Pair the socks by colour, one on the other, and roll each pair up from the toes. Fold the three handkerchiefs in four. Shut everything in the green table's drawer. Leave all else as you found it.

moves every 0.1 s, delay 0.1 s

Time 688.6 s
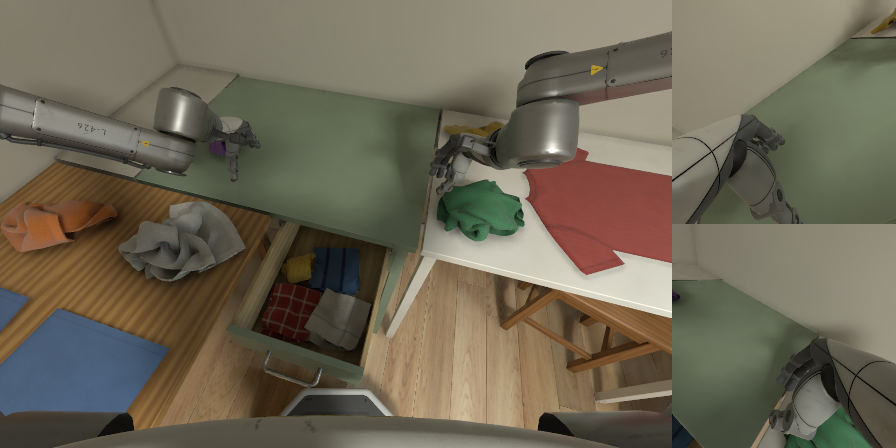C553 R556609362474597502509500600034t514525634i525576635m507576635r489576631e627508300 L441622396502600505479505402104t509510633i525388635m507387636r488387632e381527314 E500553

L481499526501503500500
L481499526501502500500
L481500526500502500500
L481501526500503500500
L481500526501503501500
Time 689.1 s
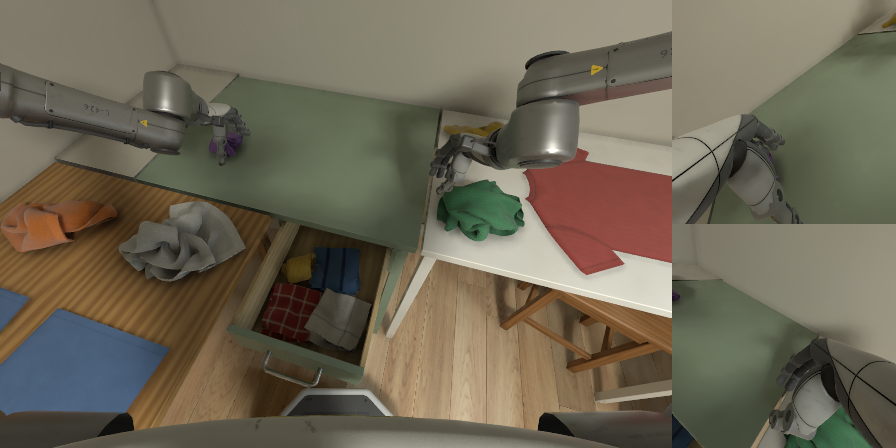C553 R556609362474597502509500600034t514525634i525576635m507576635r489576632e627508300 L431623411502600504474505404104t509510633i525388635m507387636r488387632e386526318 E500553

L481500526501502501500
L481502525500502500500
L482500526501503500500
L485498525e531507518
L487499521501502501500e512523510
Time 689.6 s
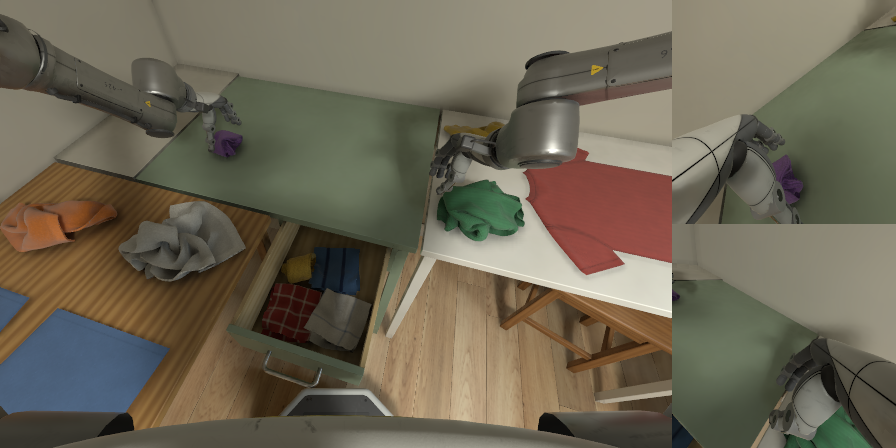C553 R555609362474597502509500600034t514525634i525576635m507576635r489576632e626508300 L422623426503600505469506405104t509510633i525388635m507387636r488387632e401524327 E500553

L485504516e505530508
L482506519500502500500e507539509
L483504521e510544510
L490503512500501500500e508532506
hold
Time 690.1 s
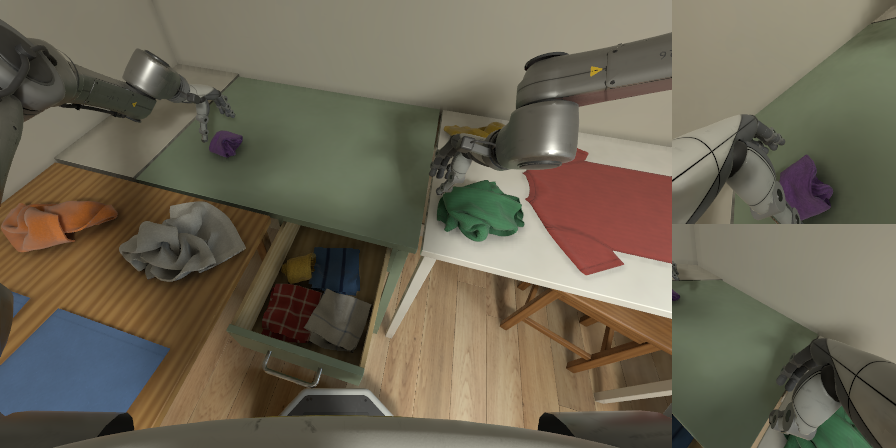C553 R556609362474597502509500600034t514525634i525576635m507576635r489576631e627508300 L415626435502600504466504406104t509510633i525388635m507387636r488387632e405540330 E500553

hold
L500497498501500500500
L500501499
L500512499
L499522500500501500500e505533501
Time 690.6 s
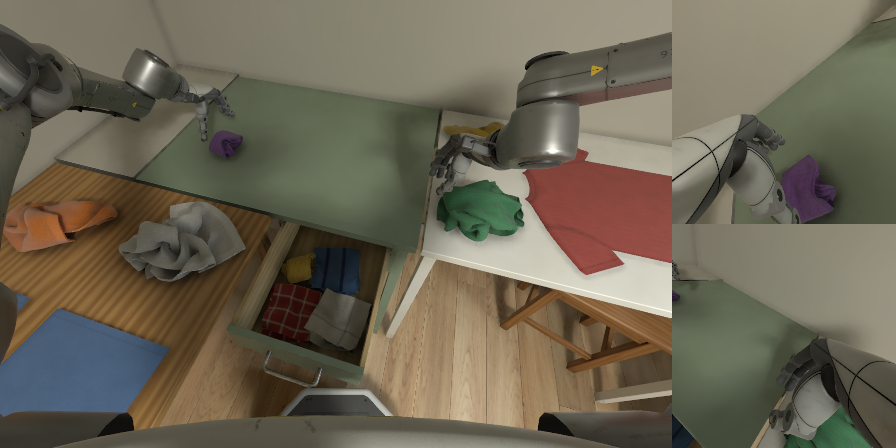C553 R556609362474597502509500600034t514525634i525576635m507576635r489576632e627508300 L415627436502600505465505406104t509510633i525388635m507387636r488387632e404542330 E500553

L499525499e504539501
L500522499499501500500e508540500
L500518499e510538500
L500516498e509536499
L500513497500500501500e508532497
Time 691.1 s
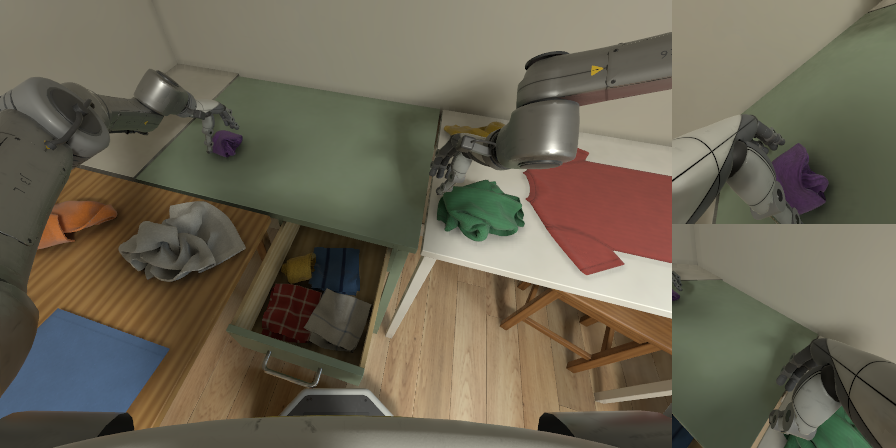C553 R556609362474597502509500600034t514525634i525576635m507576635r489576631e627508300 L414639436502600503464504407104t509510633i525388635m507387636r488387632e407559330 E500553

L500511497e510530498
L500509497
L500507496
hold
hold
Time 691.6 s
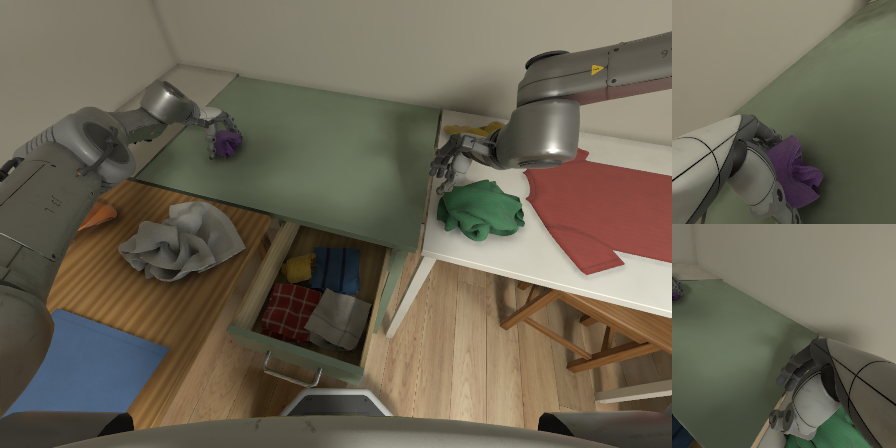C553 R556609362474597502509500600034t514525634i525576635m507576635r489576632e627508300 L414644436501600503464503407104t509510633i525388635m507387636r488387632e410568329 E500553

hold
L501498496
hold
Lt501496501i500501501m500502500r500502500
Lt501493501i500505501m500506500r500505500
Lt502490500i500508500m500509499r500508500
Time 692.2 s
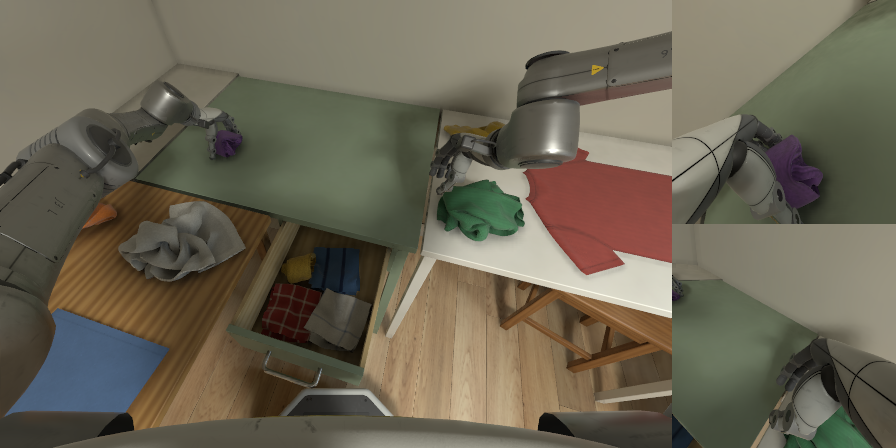C553 R556609362474597502509500600034t514525634i525576635m507576635r489576631e627508300 L414644437501600503464503407102t509507634i525390635m507389636r488388632e410569329 E500553

Lt502490500i500509500m500510500r500510500
Lt502490500i500509500m500510500r500510500
Lt502490500i500509500m500510500r500510500
Lt502490500i500510500m500510500r500510500
Lt502490500i500510500m500510500r500511500
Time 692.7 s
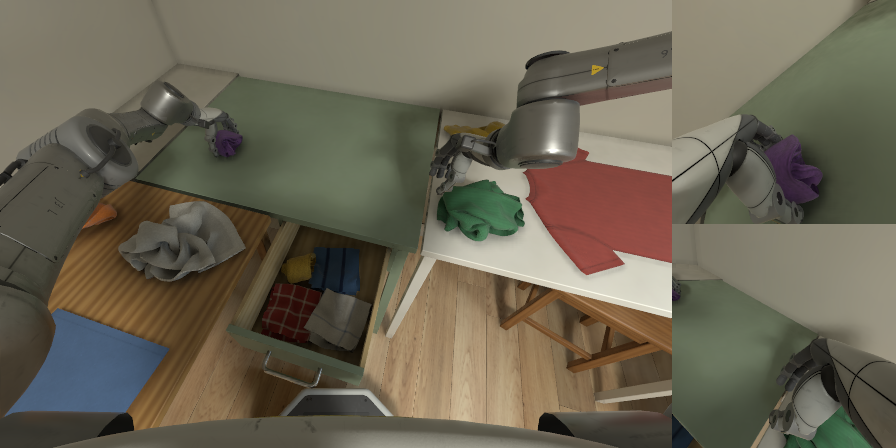C553 R556609362474597502509500600034t514525634i525576635m507576635r489576631e627508300 L414644437501600503464503407069t512491634i524405636m507405635r488404631e410569329 E500553

Lt502490500i500510500m500511500r500511500
Lt502491500i500510500m500511500r500511500
Lt501492500m500505500r500505500
Lt500498500i500506500m500505500r500505500
Lt500498500i500504500m500504500r500504500
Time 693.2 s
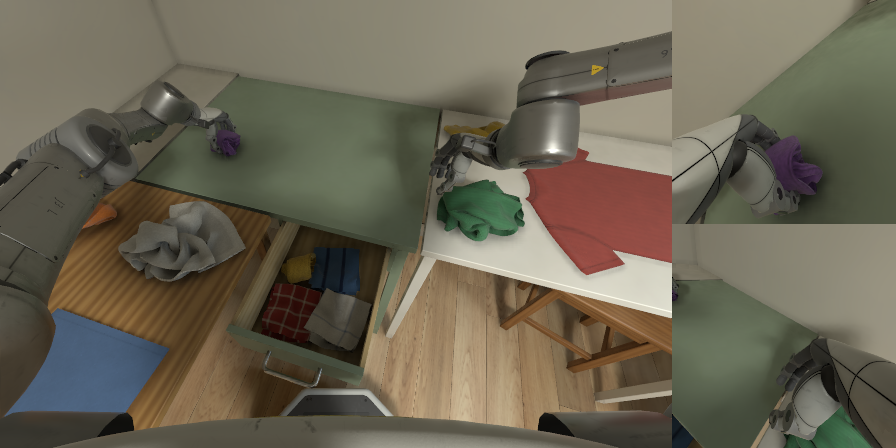C553 R556609362474597502509500600034t514525634i525576635m507576635r489576632e627508300 L414644437501600503464503407042t514477634i524419636m507419635r489419632e410569329 E500553

Lm500501500r500505500
Lt500493499i500505499m500502499r500506500
Lt501489498i500507498m500503499r500505500
Lt501489498i500507498m500504499
Lt500493499m500503500r500503500
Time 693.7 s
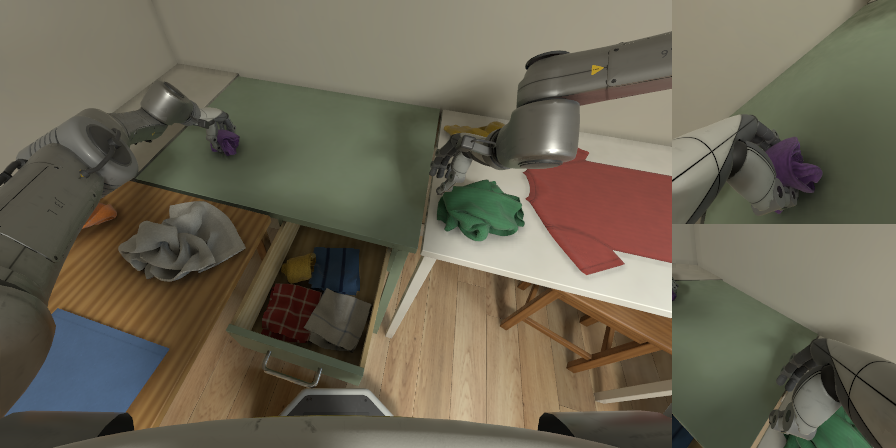C553 R556609362474597502509500600034t514525634i525576635m507576635r489576631e627508300 L414644437501600503464503407028t515470633i525427634m507424635r489427632e410569329 E500553

Lt499498500i500502500
Lt499501501r500503500
Lt499502501i500500501m500501500
Lr500502500
Lt499501500m500501500r500502500
Li500501500m500501500r500502500
Lt500501500
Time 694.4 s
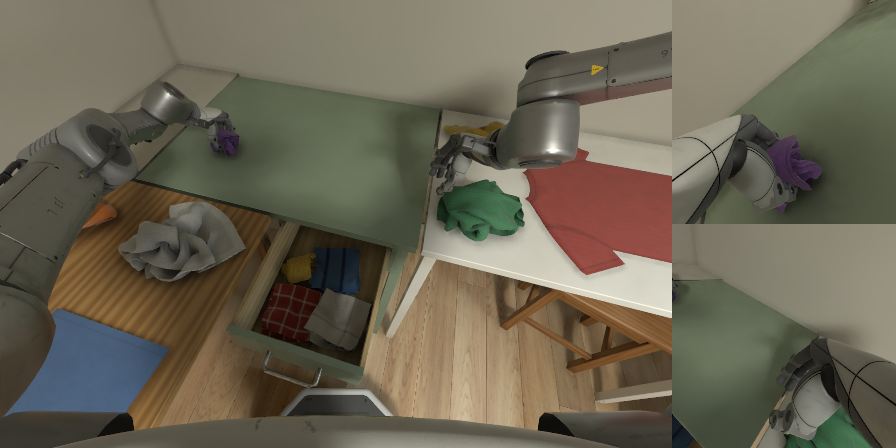C553 R556609362474597502509500600034t514525634i525576635m507576635r489576631e627508300 L414644437501600503464503407027t515471634i525429635m506427635r489433632e410569329 E500553

hold
Lt500501500
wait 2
L500495495e499501499
L500490495
L500487495
L501486495
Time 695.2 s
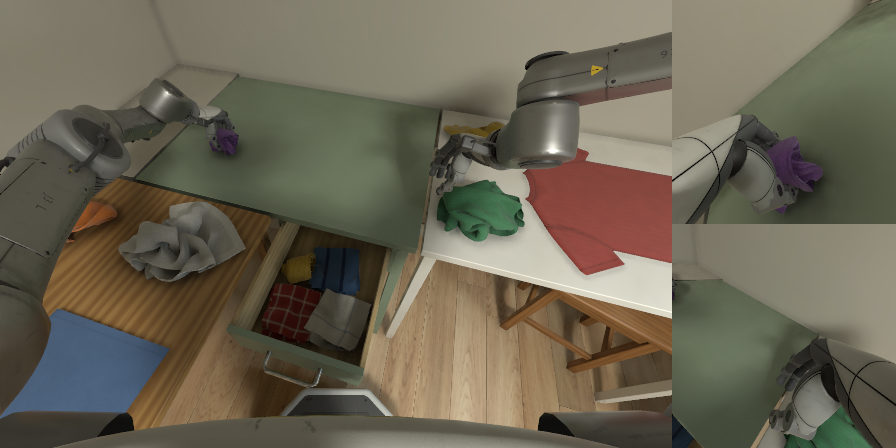C553 R556609362474597502509500600034t514525634i525576635m507576635r489576631e627508300 L414641436501600503464503407027t515472634i525429635m506427635r489433632e407564329 E500553

L502483493e490486500
L503481491
L504479490
L507479487
L509480485
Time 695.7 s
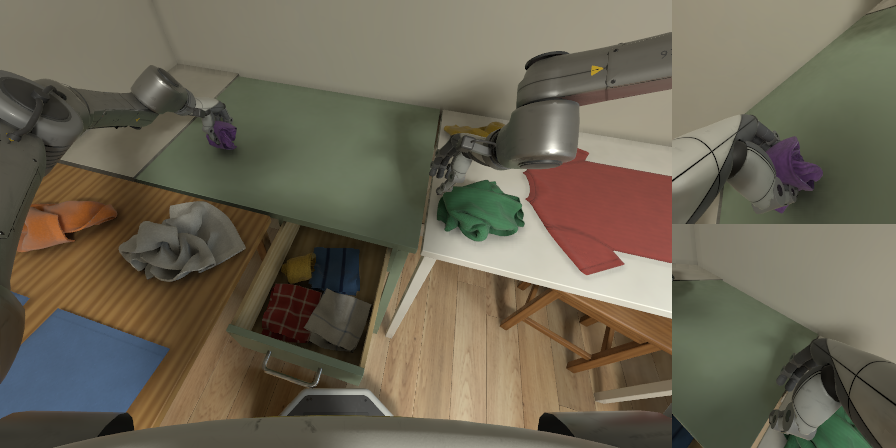C553 R556609362474597502508500600034t514525634i525576635m507576635r489576632e627508300 L416632433501600503464504407027t515472634i525429635m506427635r489433632e399549328 E500553

L509482484
L510485483
L512487482500498499500
L514490481
L516490479499498500500
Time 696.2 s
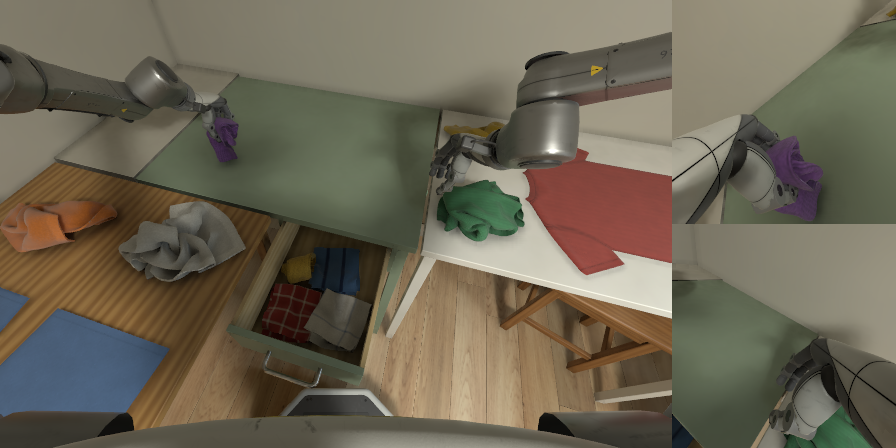C553 R556609362474597502508500600034t514525634i525576635m507576635r489576631e627508300 L422625424502600504466504406027t515472634i525429635m506427635r489433632e394534324 E500553

L518491477499498500500
L520492475500497500500
L521495473
L521496473499498500500
L513497482
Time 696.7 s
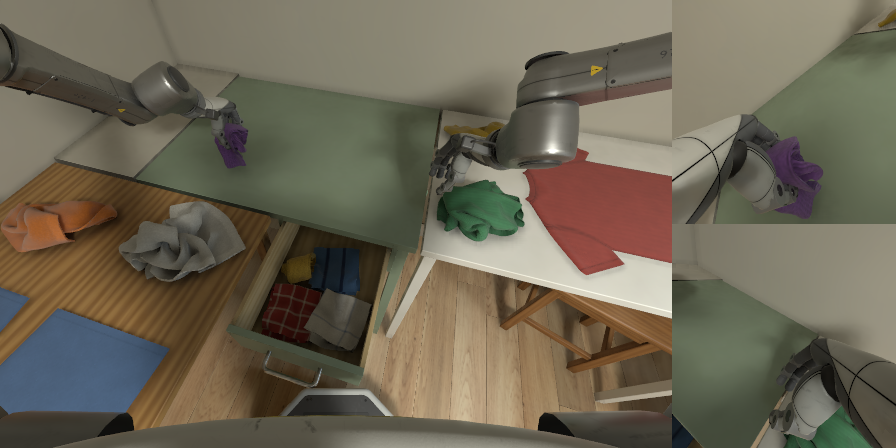C553 R556609362474597502508500600034t514525634i525576635m507576635r489576632e627508300 L433622411501600504470504405027t515472634i525429635m506427635r489433632e395519322 E500553

L505498493
hold
hold
hold
hold
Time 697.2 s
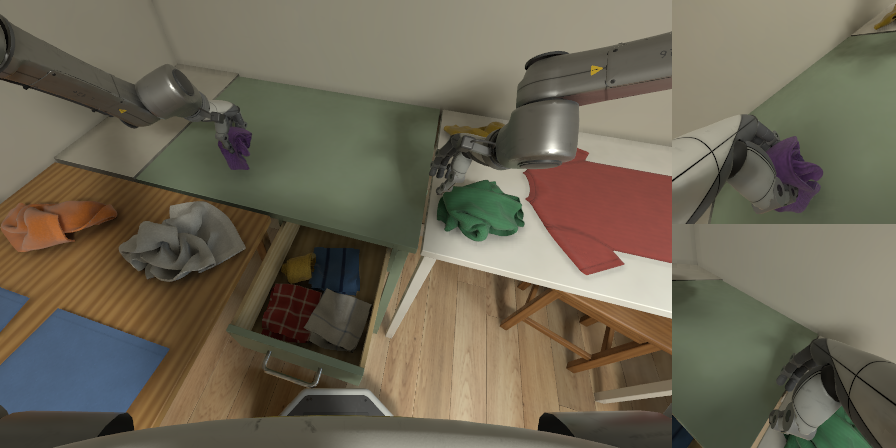C553 R556609362474597502509500600034t514525634i525576635m507576635r489576631e627508300 L434622410501600503470503405027t515472634i525429635m506427635r489433632e396518322 E500553

L501498499
L502498499
hold
hold
hold
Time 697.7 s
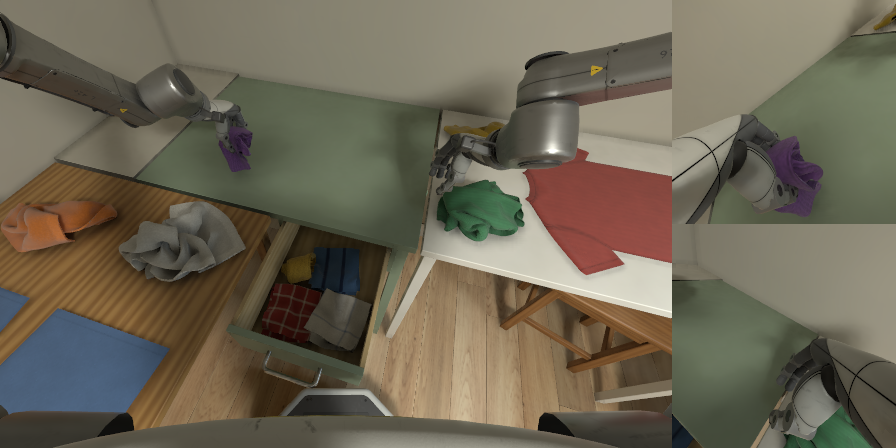C553 R556609362474597502509500600034t514525634i525576635m507576635r489576632e627508300 L434622410501600503470503405027t515472634i525429635m506427635r489433632e396517322 E500553

hold
hold
hold
hold
hold
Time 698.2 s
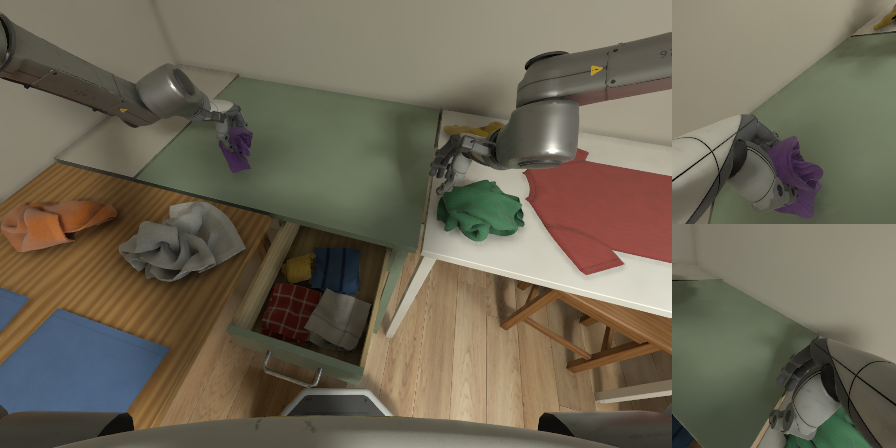C553 R556609362474597502509500600034t514525634i525576635m507576635r489576632e627508300 L434622410501600503470503405027t515472634i525429635m506427635r489433632e396517322 E500553

hold
hold
hold
hold
hold
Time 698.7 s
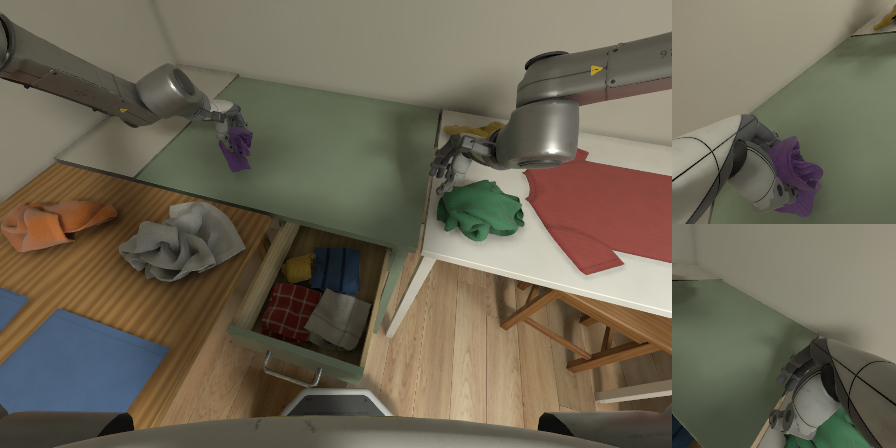C553 R556609362474597502509500600034t514525634i525576635m507576635r489576632e627508300 L434622410501600503470503405027t515472634i525429635m506427635r489433632e396517322 E500553

hold
hold
hold
hold
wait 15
L509497488500499500500
